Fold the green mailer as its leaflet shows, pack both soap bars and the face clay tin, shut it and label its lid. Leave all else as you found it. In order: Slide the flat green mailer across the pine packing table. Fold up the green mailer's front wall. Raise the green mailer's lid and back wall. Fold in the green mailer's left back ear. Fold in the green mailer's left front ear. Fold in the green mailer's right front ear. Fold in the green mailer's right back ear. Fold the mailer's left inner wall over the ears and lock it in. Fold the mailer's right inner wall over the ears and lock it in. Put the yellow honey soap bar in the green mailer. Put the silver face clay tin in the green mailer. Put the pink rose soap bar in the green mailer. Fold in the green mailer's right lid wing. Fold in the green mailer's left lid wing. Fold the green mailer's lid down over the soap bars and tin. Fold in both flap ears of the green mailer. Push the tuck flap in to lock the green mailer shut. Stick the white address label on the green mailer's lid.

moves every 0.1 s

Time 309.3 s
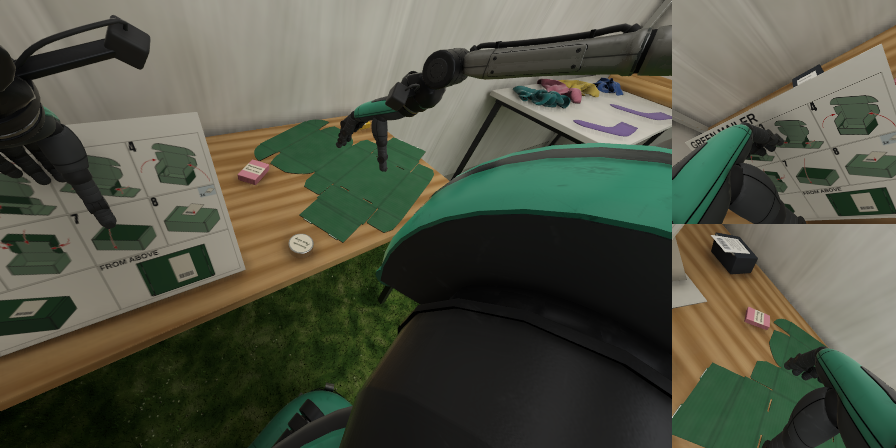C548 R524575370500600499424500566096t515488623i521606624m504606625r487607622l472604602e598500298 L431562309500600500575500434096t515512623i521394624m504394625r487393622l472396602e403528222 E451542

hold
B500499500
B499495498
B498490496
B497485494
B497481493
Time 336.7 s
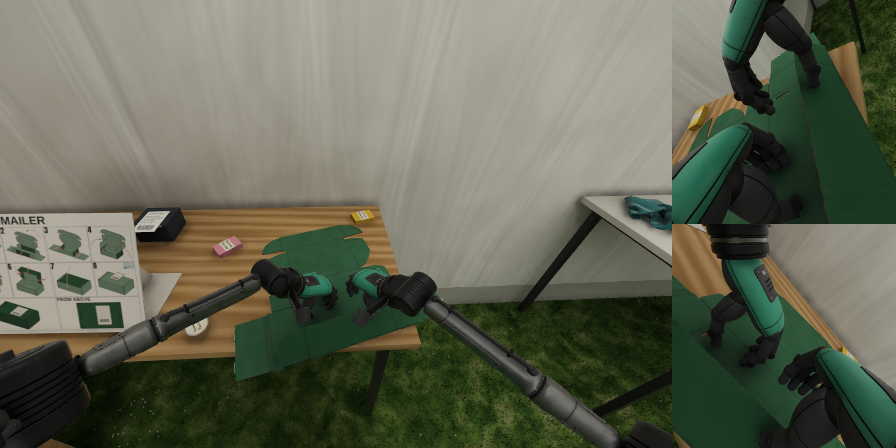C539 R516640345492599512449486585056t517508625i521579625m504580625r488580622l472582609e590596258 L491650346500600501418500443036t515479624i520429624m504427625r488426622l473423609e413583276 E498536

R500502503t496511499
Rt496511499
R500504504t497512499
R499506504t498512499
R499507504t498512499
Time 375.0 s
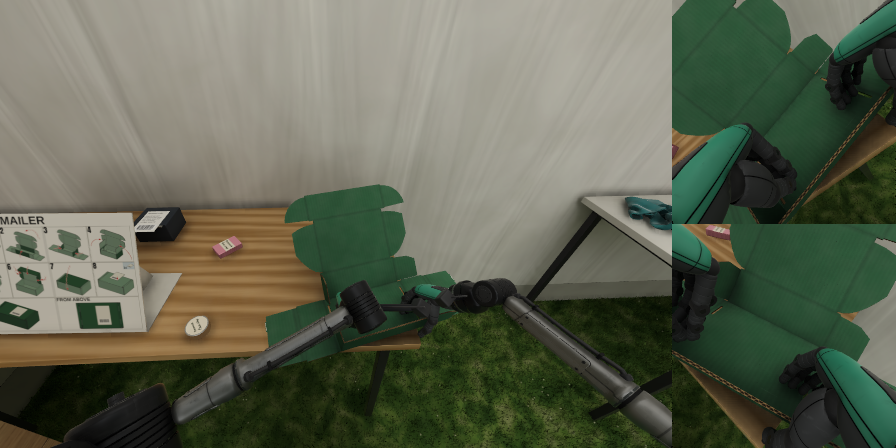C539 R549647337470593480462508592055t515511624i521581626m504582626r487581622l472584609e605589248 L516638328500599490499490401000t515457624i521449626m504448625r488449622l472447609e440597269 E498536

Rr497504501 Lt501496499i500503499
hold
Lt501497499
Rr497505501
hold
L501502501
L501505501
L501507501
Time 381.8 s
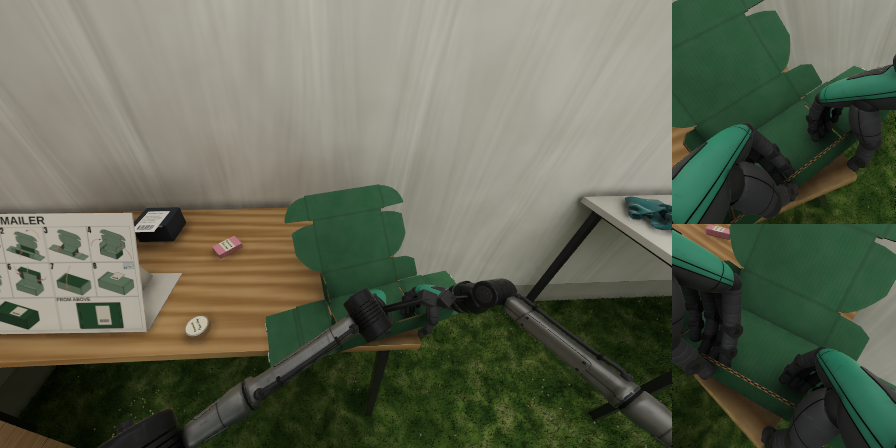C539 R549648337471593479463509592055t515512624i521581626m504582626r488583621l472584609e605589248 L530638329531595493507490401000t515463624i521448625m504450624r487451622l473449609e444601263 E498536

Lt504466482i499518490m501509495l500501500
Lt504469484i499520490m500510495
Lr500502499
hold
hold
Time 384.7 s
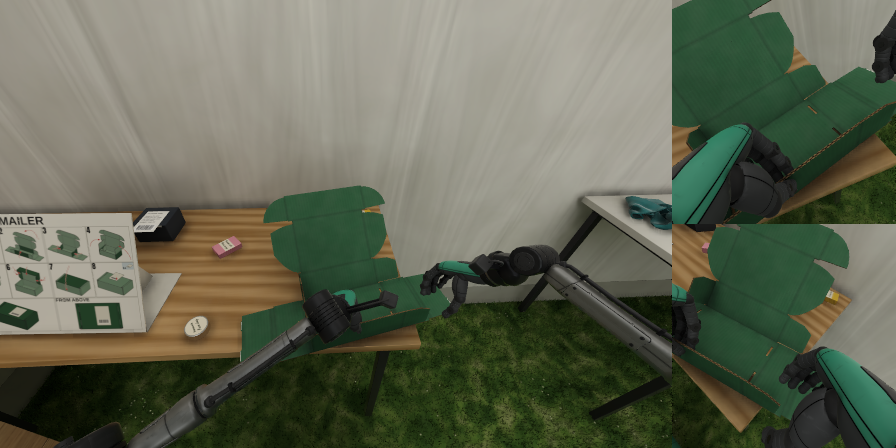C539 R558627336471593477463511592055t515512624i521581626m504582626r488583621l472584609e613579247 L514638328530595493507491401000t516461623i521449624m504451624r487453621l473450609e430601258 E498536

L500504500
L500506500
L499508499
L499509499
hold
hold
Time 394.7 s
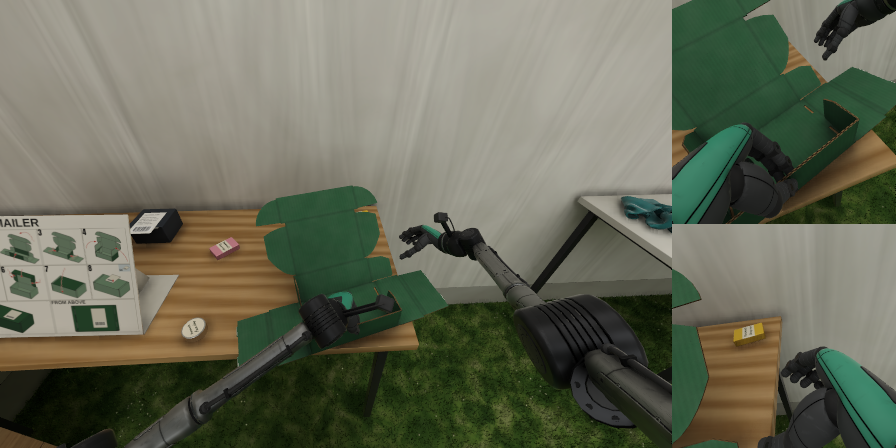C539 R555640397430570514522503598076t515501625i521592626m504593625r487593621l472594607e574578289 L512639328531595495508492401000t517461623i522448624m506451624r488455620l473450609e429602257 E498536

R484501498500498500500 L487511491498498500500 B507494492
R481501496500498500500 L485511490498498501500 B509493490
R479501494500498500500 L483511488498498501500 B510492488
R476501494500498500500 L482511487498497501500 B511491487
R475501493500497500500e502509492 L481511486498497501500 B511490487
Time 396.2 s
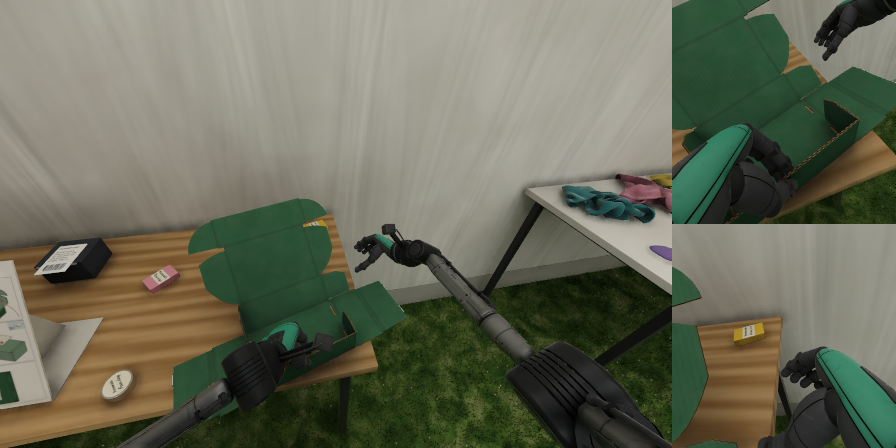C539 R517640384429570504508503600076t515501625i521592626m504593625r487593621l472594607e571591278 L485639310531595499522492403000t517461623i522448624m506451624r488455620l473450609e403597237 E498536

R484500495 L489511489498498500500 B507493491
R488500496500498500500 L491511491 B506495493
R491500496 L494510492499499501500 B505496495
R494501498 L496511494 B503498497
hold
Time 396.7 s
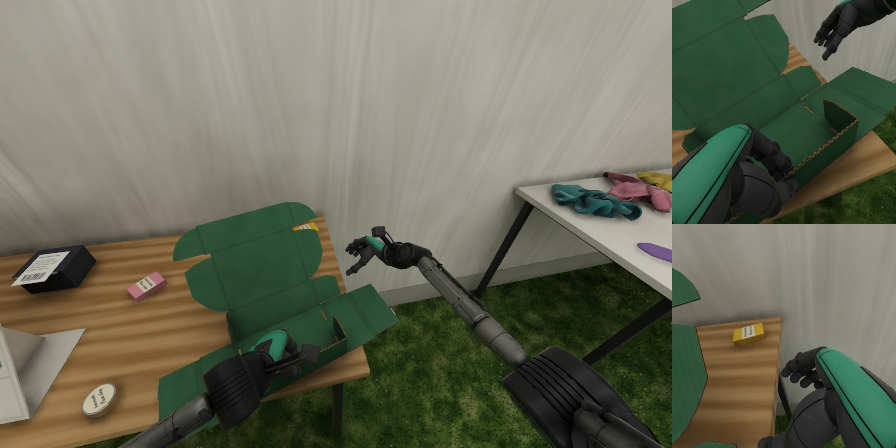C539 R511640381428570502506503600076t515501625i521592626m504593625r487593621l472594607e570592277 L480639306532595500524492403000t517461623i522448624m506451624r488455620l473450609e400594233 E498536

hold
L500510498
hold
hold
R492502509501500500500
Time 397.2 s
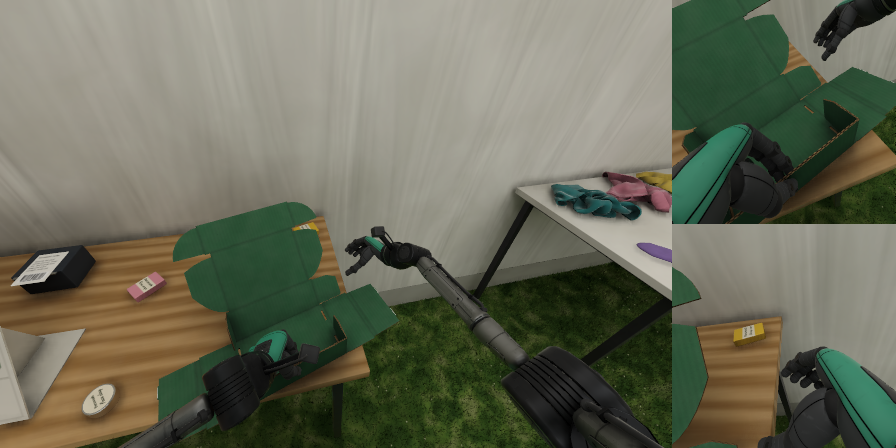C539 R511640382428570502506503600076t515501625i521592626m504593625r487593621l472594607e570592277 L480639306532595500524492403000t517461623i522448624m506451624r488455620l473450609e400594234 E498536

R483505516503499500500
R475510513502497500500
R473515504501495500500
R476511492500492500500
R483505482500489500500
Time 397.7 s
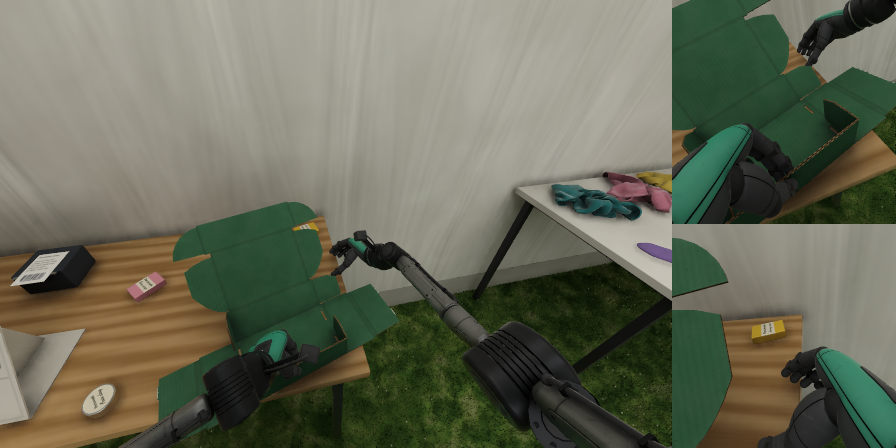C539 R499645383428569497496500600076t515501625i521592626m504593625r487593621l472594607e558588284 L481639306532595500524492403000t517461623i522448624m506451624r488455620l473450609e400594233 E498536

R495500475500489501500
R505499470499489502500
R506502466498488502500t499494499
R503504466499487504500t497491499
R497494473499487508500
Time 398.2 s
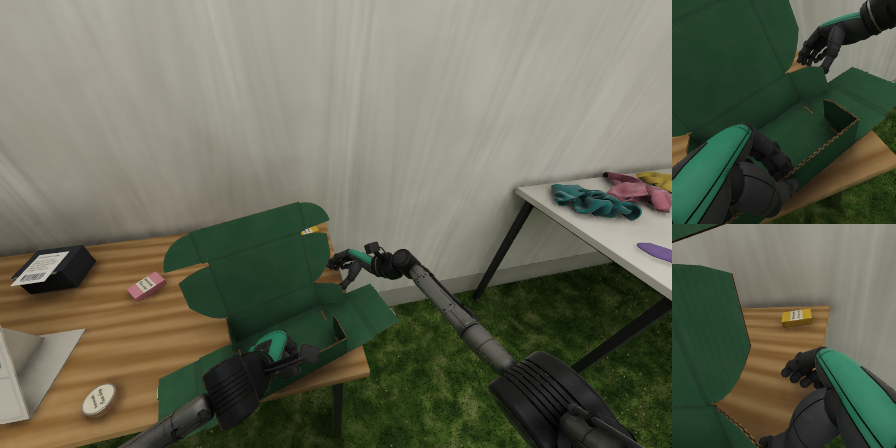C539 R500643367427566481475500597076t515501625i521592626m504593625r487593621l472594607e566593276 L480639306532595500524492403000t517461623i522448624m506451624r488455620l473450609e400594234 E498536

R491493476497485510500t500500499i500498500m500497500r500497500l500498501
R480491481496485510500t501503500i500496500m500495500r500496500l500496501
R474491486495487509500t501504500i500496500r500496500
R475494489496492507500t502509501i500496500
R480497491497497505500t502518500i500492500m500496500r500495500l500496501
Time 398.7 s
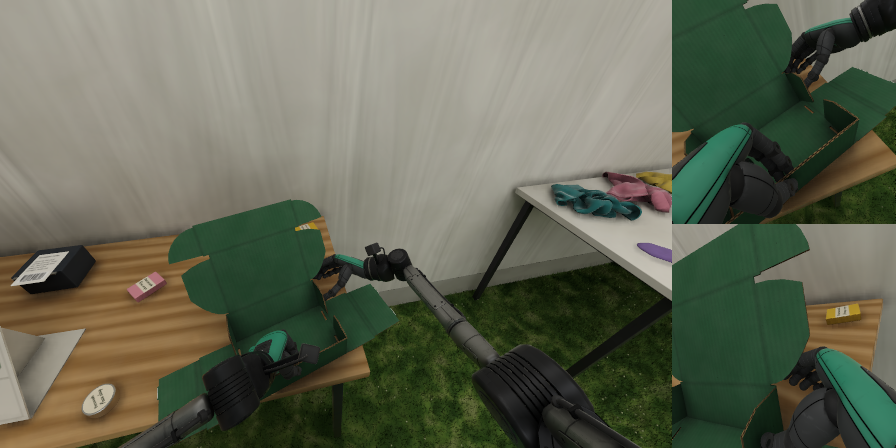C539 R490639358424553462455500589064t514508625i521587625m504588625r487588621l473590608e561592278 L481639306532595500524492403000t517461623i522448624m506451624r488455620l473450609e400594233 E498536

R486500492498499503500t503529496i500485499m500492499r500494500l500495501
R488500493t504539490i500478497m500487498r500493500l500493500
R492501495t503534488i500478496m500484498r500490500l500490500
R495502496500500500500t503524490i500481496m500484498r500487500l500487500
R498502496t502513495i500484496m500486498r500487500l500487500
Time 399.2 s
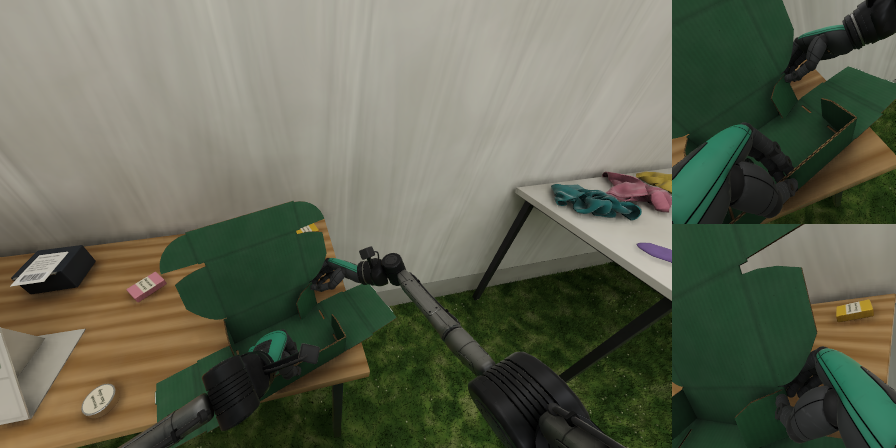C539 R486639355423550461455500589004t517548616i520565623m504569623r487575621l473577609e559594277 L480639306532595500524492403000t517461623i522448624m506451624r488455620l473450609e400594233 E498536

R498503496t501510497i500484496m500490499r500489500l500490500
R498504495t501511495i500484495m500493499r500492500l500493500
R498504495t501512494i499484495m500494499r500493500l500494500
R498505495t500511496i499485496m500495500r500495500l500495500
R497506494t500508498i499487497m500496500l500496500
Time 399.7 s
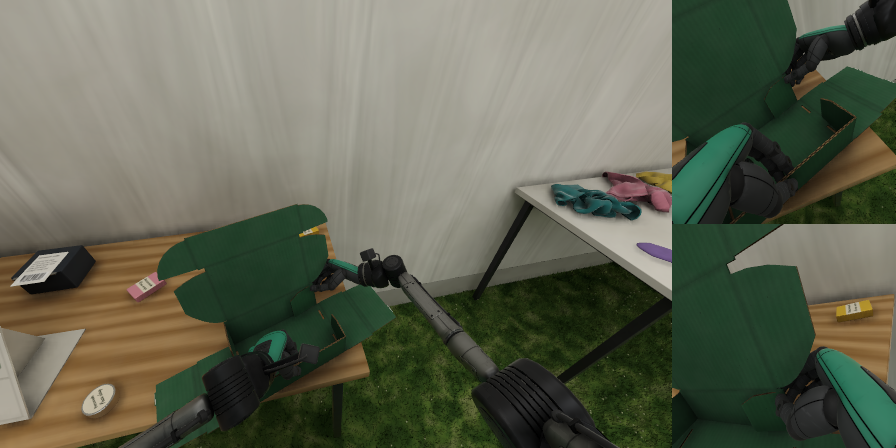C539 R486638354422550462455499590000t517549618i520562624m504560623r487560621l473563609e560595275 L480639306532595500524492403000t518461623i522448624m506451624r488455620l473450609e400594233 E498536

R497507493t499505499i500489497r500497500l500497500
R497507492t499499501i500492498m500498500
R497508492t498494503i500494499m500499500r500499500
R496509492t497491504i500496500m501500500
R497506494t498491503i500499500m500501500
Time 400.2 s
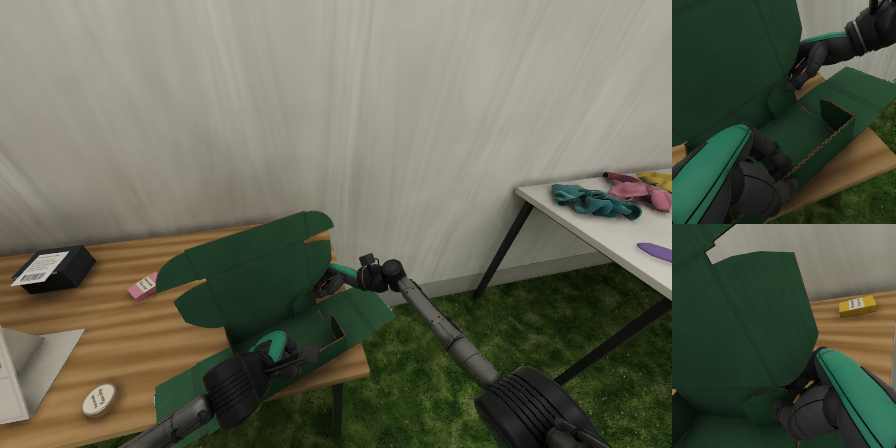C539 R485640351423550461455500589005t515541622i521560625m504560624r487559622l473560609e561597273 L480639306532595500524492403000t518461623i522448624m506451624r488456620l473450609e400594234 E498536

R499503496t499496501m500499500r500497500l500498500
R500503496t500497501i500500501m500499501r500499500
R500503496i500501501l500498500
R499504496t501498501i500499500m500500501
R499503496m500499500r500499500l500499500
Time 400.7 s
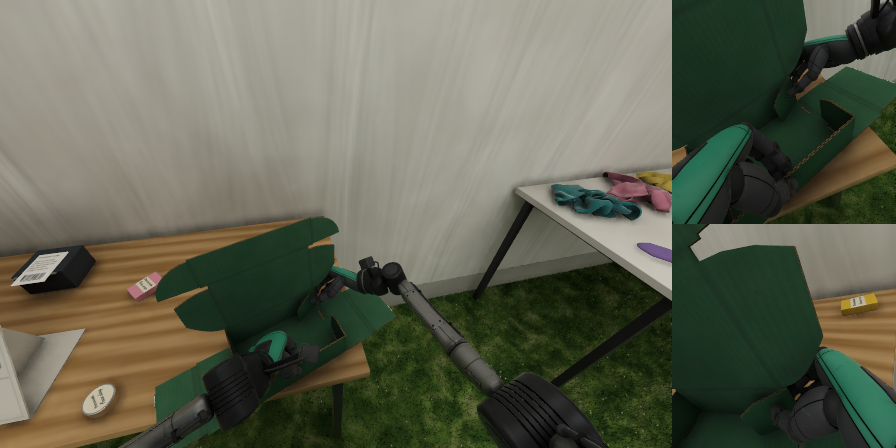C539 R485640350423550461455500589010t515535624i521560625m504561625r487561622l472558609e561598272 L480639306532595500524492403000t518461623i522448624m506451624r488456620l473450609e400594233 E498536

Rm500499500
hold
R500503499t501500500
Rt501499500
Rm500499500
Ri500501500
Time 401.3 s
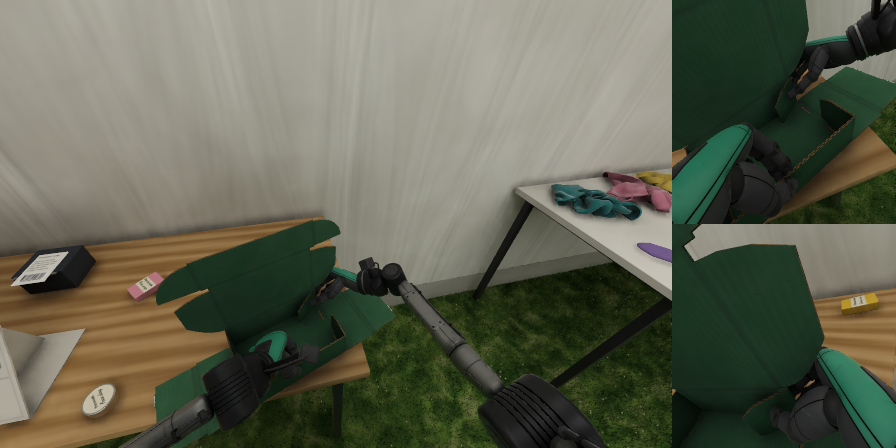C539 R485641349423550461455500589012t515534624i521560625m504561626r487561623l472557609e562598271 L480639306532595500524492403000t518461623i522448624m506451624r488456620l473450609e400594233 E498536

hold
Ri500499500
Ri500499500
R501502499i500499500m500499500r500499500
R502502499t500499500i500501500m500501500r500501500l500501500
R503502499t500498500i500502500m500501500r500501500l500502500
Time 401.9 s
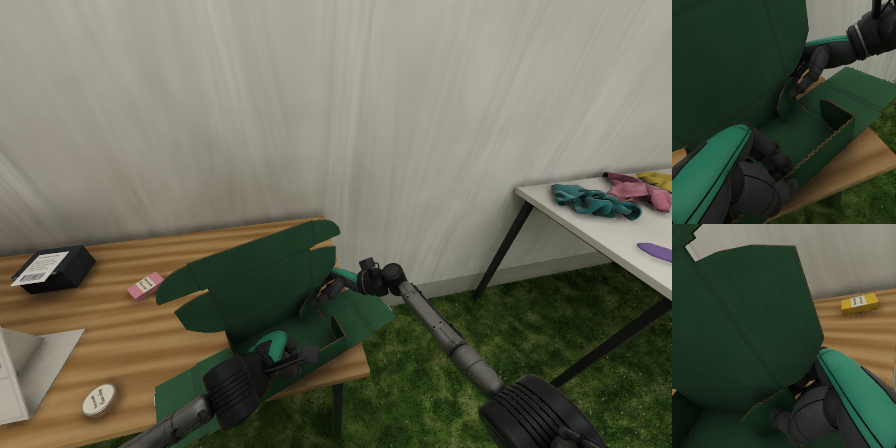C539 R485641349423550461454500589013t515533624i521561625m504562626r487562623l473558609e562598271 L480639306532595500524492403000t518461623i522448624m506451624r488456620l473450609e400594233 E498536

R504502499t500498500i500502500m500502500r500502500l500503500
R504502500499499500500t500497500i500503500m500502500r500502499l500503500
R504502500t500494500i500505500m500506499r500505499l500507500
R504502501t500487500i500512499m500511498r501508499l500515500 L500510498498500501500
R504501501t501483500i500512500m500513498r501513498
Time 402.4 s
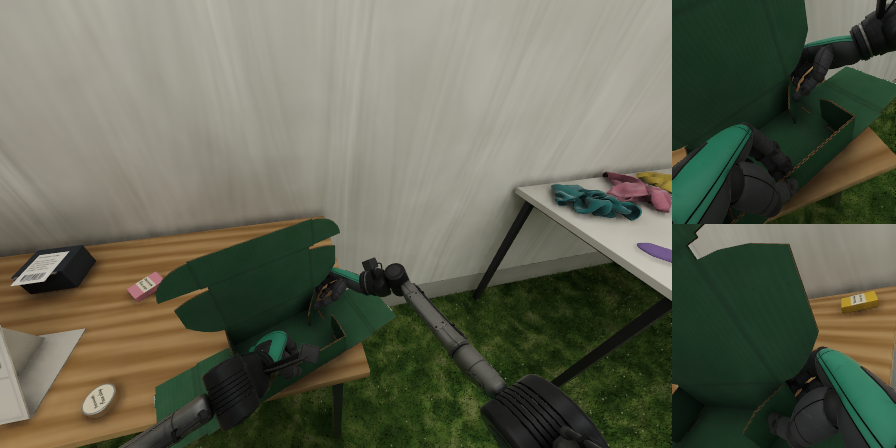C539 R487641349423550460453500589030t515525624i521570625m504570625r487570622l472567609e562598271 L481639306532595500524492403000t518461623i522448624m506451624r488455620l473450609e400594234 E498536

R504500501t501489500m500508499r501510499l500512500
R504500501500499500500t500498500i500501500m500500501r500502500l500505500
R504501501499495500500t500497501i500504500m500503501r500503500l500507500
R504500502498492499500t500492500i500510499m500508500r500508500l500510500
R504500502498491499500t500489500i500514499m500513499r500511500l500512499
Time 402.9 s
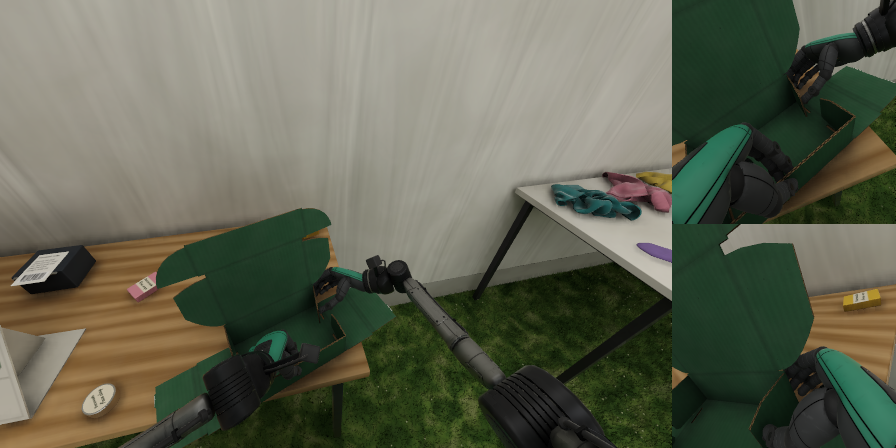C539 R489641349426550454448501585055t515512625i521583625m504581625r488581622l472584610e562596274 L481639306532595500524492403000t518461623i522448624m506451624r488455620l473450609e400594234 E498536

R504499502498490500500i500508500m500508500
R504500502498489500500t500497500i500502500m500503500
R504499503498488500500t500499500i500497500
R504499503498489500500
R503499501498492500500t500498500i500499501m500502500r500502500l500502499e471455533
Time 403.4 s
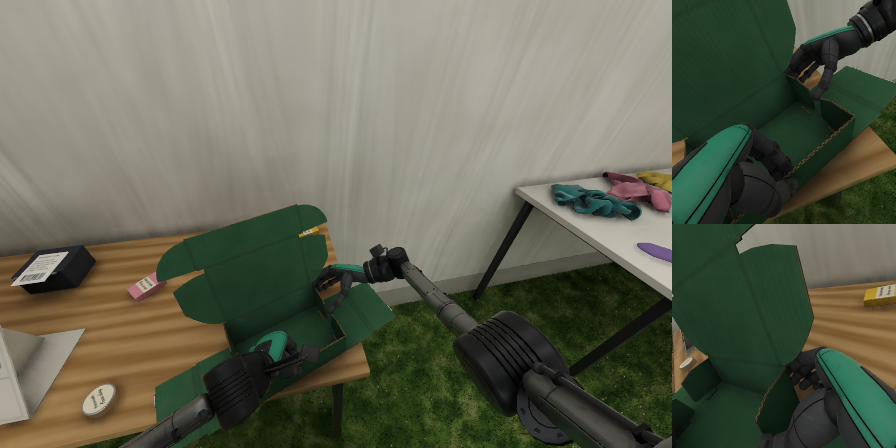C539 R491641349436548440433504574070t515505624i521591625m504589625r488589622l472591609e553583288 L481639306532595500524492403000t518461623i522448624m506451624r488455620l473450609e400594234 E498536

R502499499499496499500t500492500i500505501m500507500r500508500l500506497e480468521
R502500499499498499500t500487500i500512500m500513500r500511500l500510495
R503500500497500498500t500488499m500512500r500510500l500509496e509511494
R502498499495502497500r500508500l500506497e520526485
R501496497494502496500i500502499
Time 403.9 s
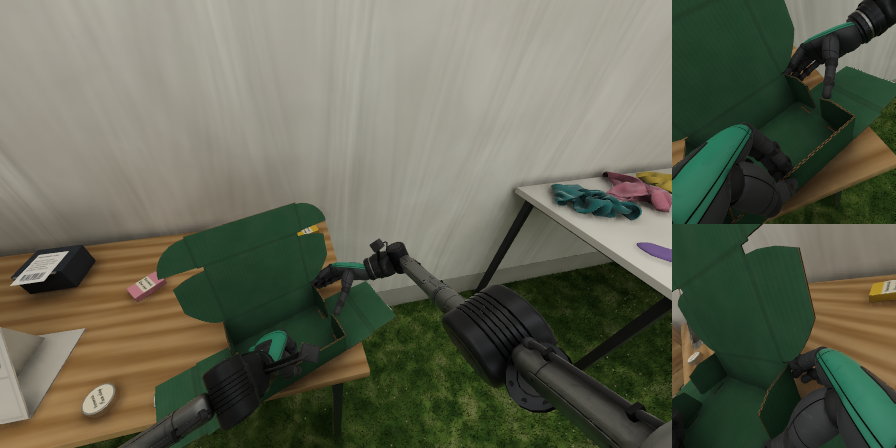C539 R492639348439546435431508571096t515491624i521605625m504603625r487602622l472603603e552579290 L481639306532595500524492403000t518461623i522448624m506451624r488455620l473450609e400594234 E498536

R501496497494502497500
R502497498494502497500l499502499
R502497499494503497500
R502497499494503497500
R501496498494502497500
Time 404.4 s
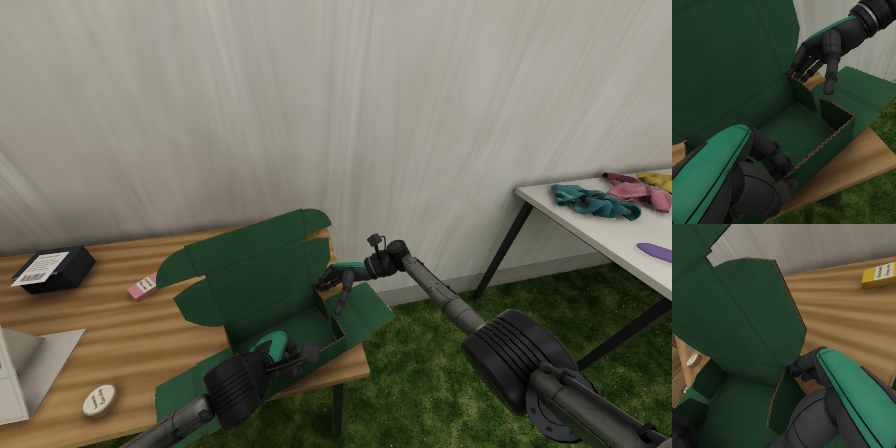C539 R493637347439543433435520573096t515490623i521602625m504603625r487604622l472602604e558585286 L481639306532595500524492403000t518461623i522448624m506451624r488455620l473450609e400594234 E498536

R501496498495502497500t500498500i501505498m500502500r500502500l500502499
R501497498496504498500i501506498l500502499
R499497496500509499500
R497498493503513500500i500505498
R496497491506515501500
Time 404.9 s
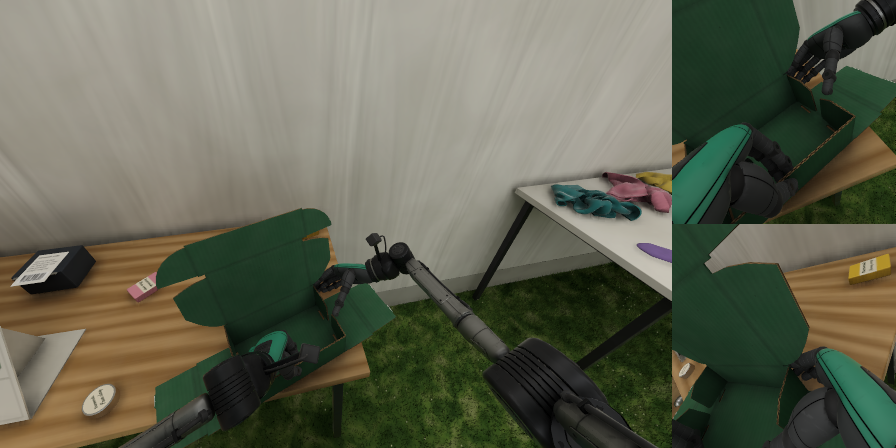C539 R492636345433543440445525579096t515488623i521608623m504605625r487606622l472604603e566592278 L481639306532595500524492403000t518461623i522448624m506451624r488455620l473450609e400594233 E498536

R495497492506514502500i500501500
R496498495504509502500i501500500
Ri500499500
Ri500498501
R499500500500500500500
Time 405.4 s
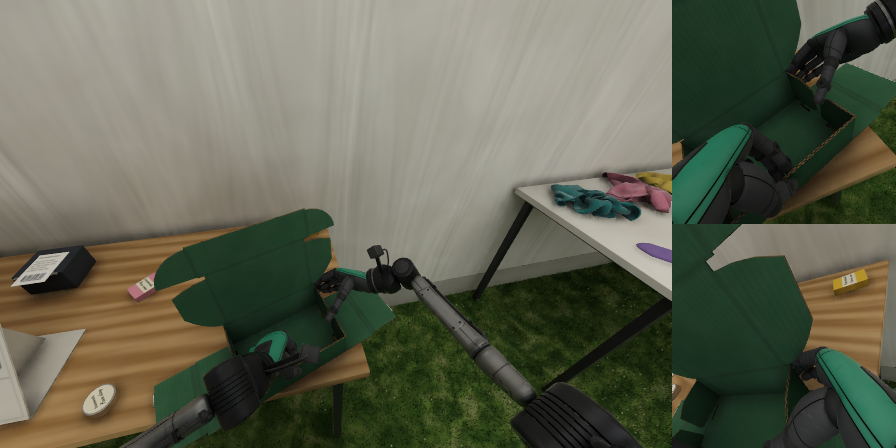C539 R491635343424545452456519588096t515488623i521608623m504605625r487606622l472604603e571598269 L481639306532595500524492403000t518461623i522448624m506451624r488456620l473450609e400594234 E498536

Ri501498501
hold
Ri501497501
R502503500501500502500
R507505498503501505500i501498501
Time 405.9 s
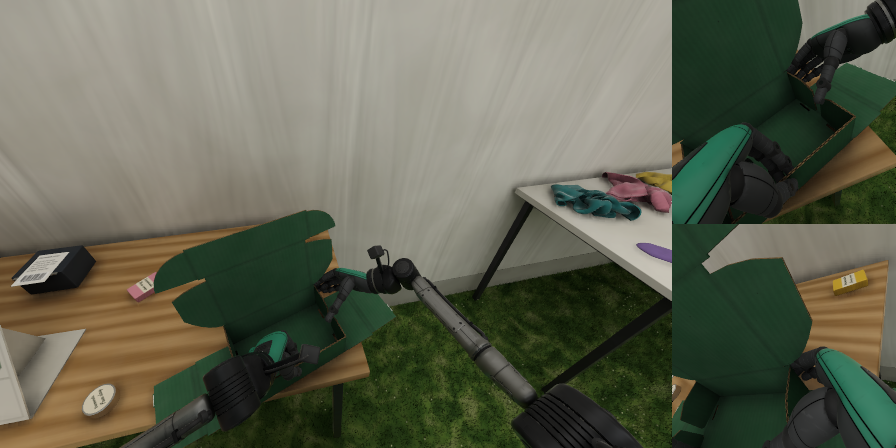C539 R491635343424544453456518588096t515488623i521606624m504605625r487606622l472604603e571598268 L481639306532595500524492403000t518461623i522448624m506451624r488455620l473450609e400594234 E498536

R507505498
R504503500501500502500
hold
R501500501
hold
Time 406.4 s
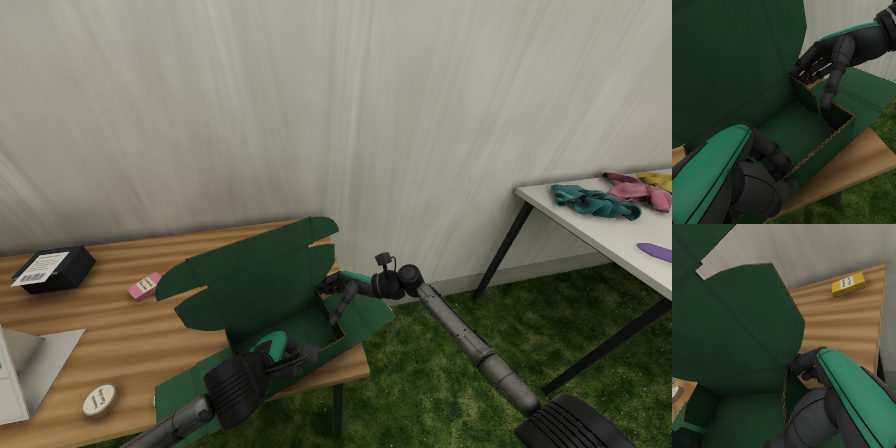C539 R493636342422542454456515589096t515488623i522606624m504606625r487606622l472604603e571599266 L481639306532595500524492403000t518461623i522448624m506451624r488455620l473450609e400594234 E498536

R501502501i499499500
R500505501
R500507501
R500508500
R500508500
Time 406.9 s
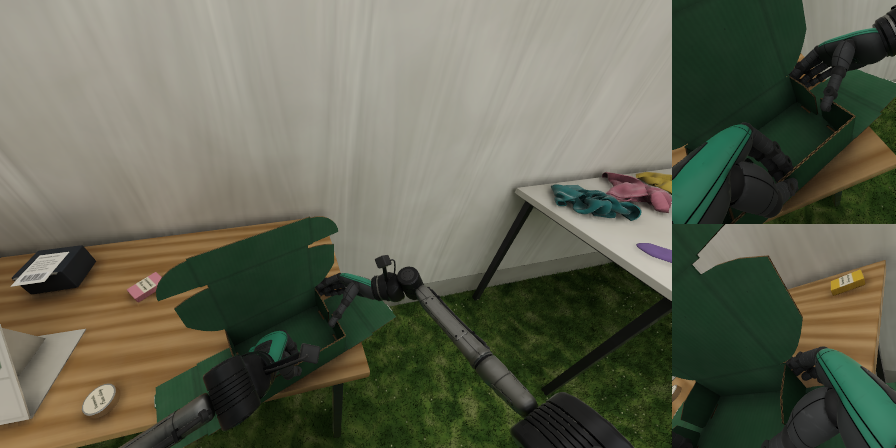C539 R493638342422542454456514589096t517488623i521605624m504606625r487606622l472604603e571599266 L480639306532595500524492403000t518461623i522448624m506451624r488455620l473450609e400594234 E498536

R500508500
hold
Rt494501500
Rt493501500
Rt492501499i500498500
Rt491501500i500497501
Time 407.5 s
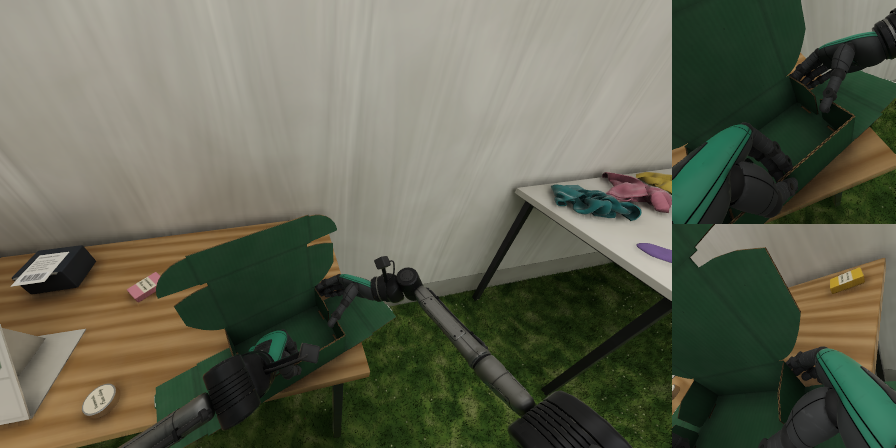C539 R493639342422542454456515589096t519488623i521605624m504606625r487606622l472604603e570599267 L480639306532595500524492403000t518461623i522448624m506451624r488455620l473450609e400594234 E498536

R501505499i500496501
R501506499t491500500i499495502
R501506499t490500499i499495501
R501506499t489501499i499494501
Ri499495501
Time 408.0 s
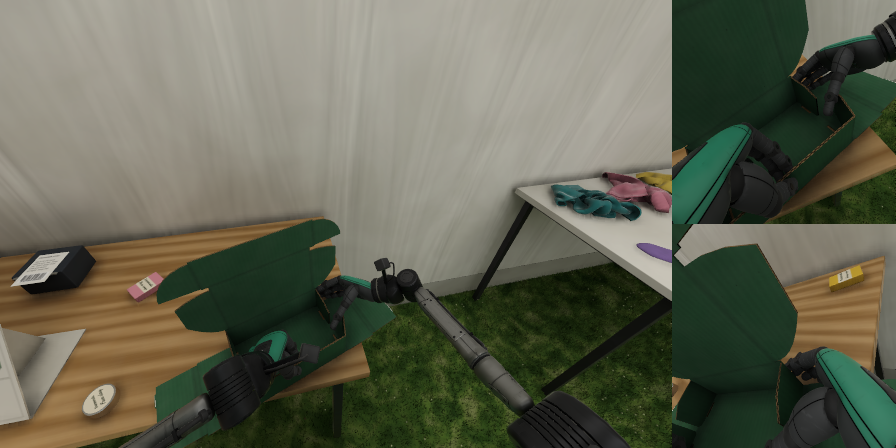C539 R493641342422542454456515589096t510488623i521601625m504606625r487606622l472604603e570599267 L480639306532595500524492403000t518461623i522448624m506451624r488455620l473450609e400594234 E498536

Rt500501500i499494502
Rt505500501i499493502
Rt506500501i499494501
hold
R500503499t502499500
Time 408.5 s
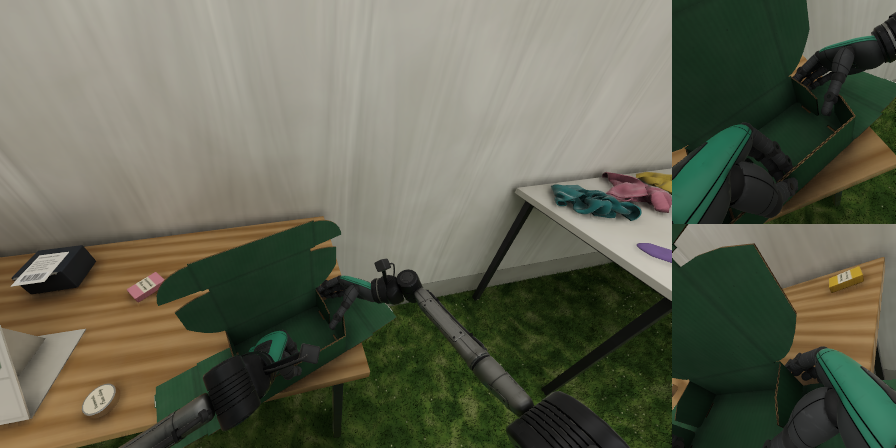C539 R493641342422542455456514589096t514489623i521599626m504606625r487606622l472604603e569599266 L481639306532595500524492403000t518461623i522448624m506451624r488455620l473450609e400594234 E498536

R500505499
R500506499i499495501
R500506500i499494501
hold
Ri498493502
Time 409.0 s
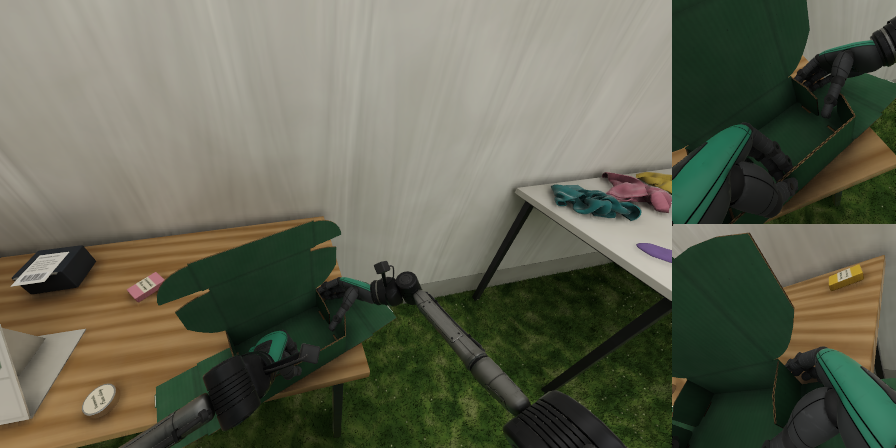C539 R493643342421542455456514589096t515488623i521598626m504606625r487606622l473604603e568600267 L481639306532595500524492403000t518461623i522448624m506451624r488455620l473450609e400594234 E498536

R501502499
Rl498501500
hold
R500500501500500500500
R500496500495499500500i499494501
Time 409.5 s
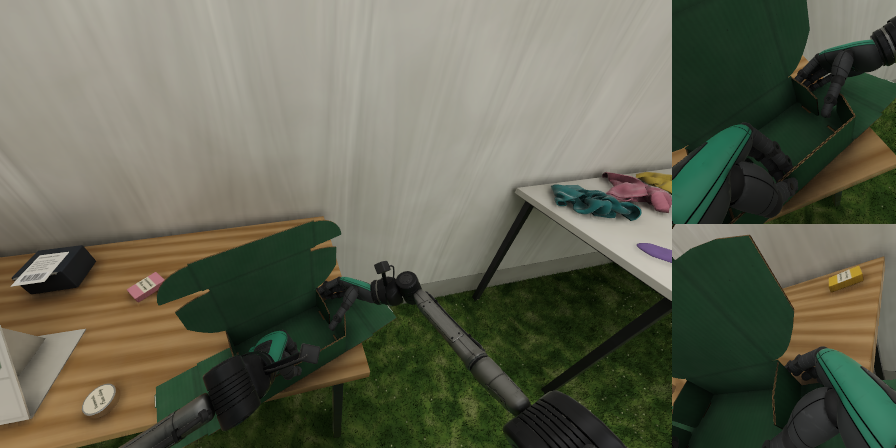C539 R493642343421542455456514589096t515488623i520597627m504606625r487606622l472603603e568600267 L481639306532595500524492403000t518461623i522448624m506451624r488455620l473450609e400594234 E498536

R499492499488499500500
R498489499484499501500i500496500m500501500
R497487499483499504500i500497500
R495490499484500508500l499501499
R494496500486501512500i501495502l500501499 L499509499
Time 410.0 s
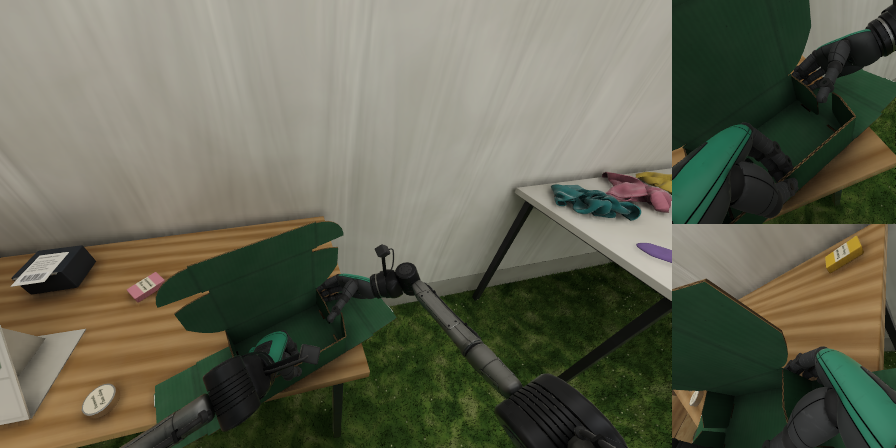C539 R492637342419522446454533582096t515488623i520597626m504606625r487609621l472603603e567597271 L481639306532595500524492403000t518461623i522448624m506451624r488455620l473450609e400594234 E498536

R493501499487502514500i501495502
R494502499489502514500i501497501r500497501
R495501498493502509500i500498500r500497500
R496500498496501504500i500500499r500497500l499502499
Ri500501499l499503499
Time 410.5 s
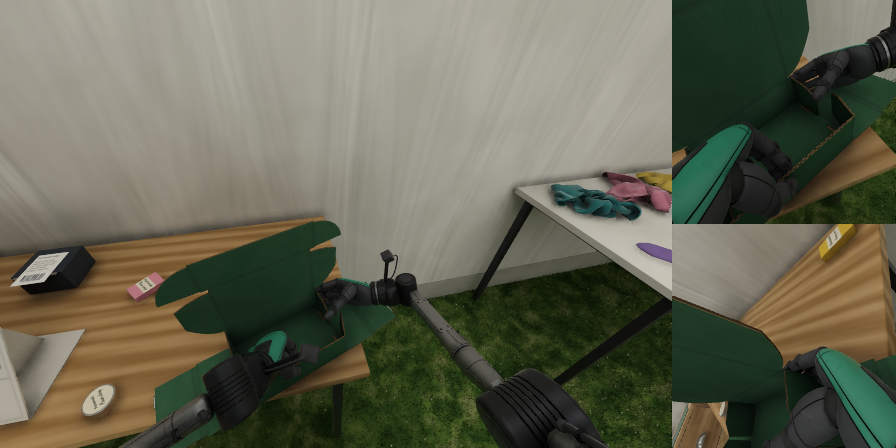C539 R490637342415503447452536580096t515488623i521596626m504606625r487608621l472604603e561597273 L480639306532595500524492403000t518461623i522448624m506451624r488455620l473450609e400594233 E498536

hold
Ri500509498r500498501
Rt500498499i500511497l500499501
Rt500491496i500517494m500506497r500501500l500501500
Rt499484491i500516491m500514491r501504497l499505497
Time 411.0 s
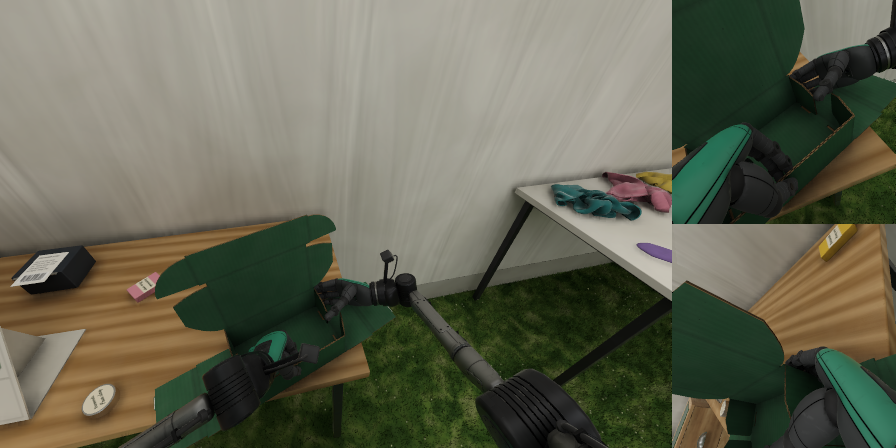C539 R490637342415502447452536580096t515483621i521612621m504610623r487611620l472605602e561597272 L480639306532595500524492403000t518461623i522448624m506451624r488455620l473450609e400594233 E498536

Rt499480487i500519487m500516489r500514490l499511492
R498499499500499501500t499484487m500516487r500517488l498514488
Rt501491492i500510491m500511491r500511491l498514487
Rt501497496m500507495r500507493l498510490
Rr500504496l498507491
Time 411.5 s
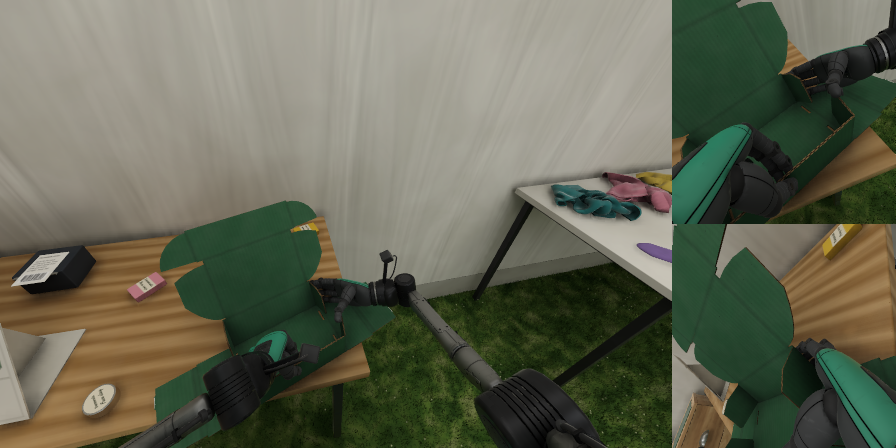C539 R489636342416502446450535579096t515464607i521629607m504630609r487629606l471621588e561597273 L480639306532595500524492403000t518461623i522448624m506451624r488455620l473450609e400594234 E498536

Rl498506493
R501502501500500501500t500504504i500495504m500495504r500495505l500499501
R504502501502500503500t500510508i500489509m500489508r500488509l501493507 L500510498
R505502500503499504500t500511509i501500500m500489509r500489509
R505501498503499505500t500505504i500500499m500502498r500499501l500500501 L500510498
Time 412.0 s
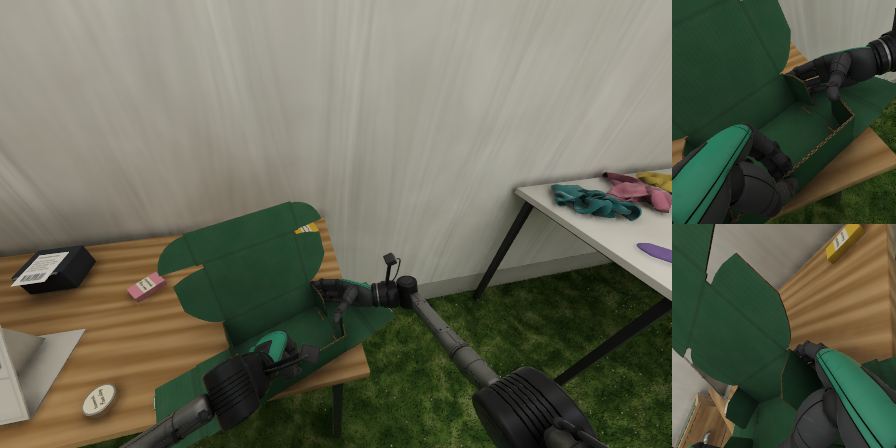C539 R491636341416500446448530580096t515474615i521626611m504621616r487620613l471616593e560597273 L480639306532595500524492403000t518461623i522448624m506451624r488456620l473450609e400594233 E498536

R505500498504499506500t500508503i499496500m500502496
R506501498504499506500t501519507i499488506m500497498
R506501499504499506500t501528510i499482509m500490504r500494503l501498502
R506501499504499506500t501524508r500494503l501497503
R504500499504499505500t500516504i500490504
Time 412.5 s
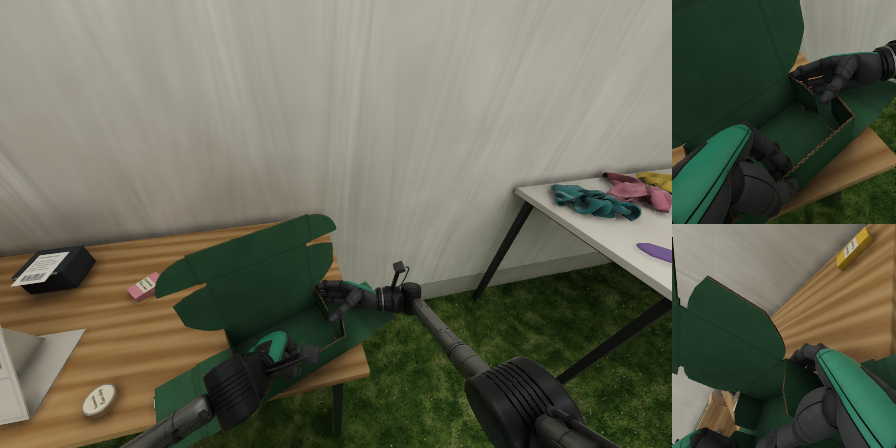C539 R494637340417495444445518581096t516502625i520611618m504615616r487618614l472617592e558595276 L481639306532595500524492403000t518461623i522448624m506451624r488456620l473450609e400594234 E498536

Rt500512501i500491503m500496502r500497501l500497503
Rt500510500i501491504m500495503r500498501l500496504
Rt500505499m500495503l500495504
Rt499465491i501511498m500506501r500502500l500500499
Rt498460489i501517493m500512496r500506497l500505495
